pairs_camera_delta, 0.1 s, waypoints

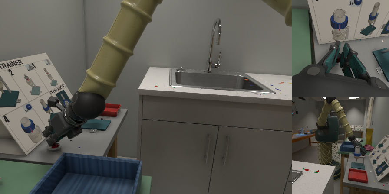R -304 125 711, -66 47 58, 54 -23 81, 11. Camera 404, 4 -95 -31

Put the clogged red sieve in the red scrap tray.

position x=+2 y=-30 z=-10 grip=-11
